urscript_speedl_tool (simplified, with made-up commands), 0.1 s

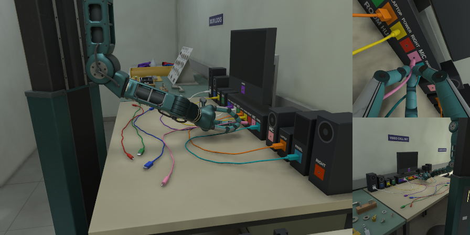R 208 311 888, 96 25 11, 22 -49 -84, 2, tips 0 -10 154, 9 5 154, -6 4 152. Base. Camera 1210, -1 30 95, 100 3 0

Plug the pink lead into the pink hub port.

speedl(in_tool([-0.001, -0.002, 0.014, 0.00, 0.00, 0.00]), a=5)
rq_move(255)
set_thumb([0.000, 0.000, 0.000])
set_index([0.000, 0.000, 0.000])
set_middle([0.000, 0.000, 0.000])
set_base([0.000, 0.000, 0.00])
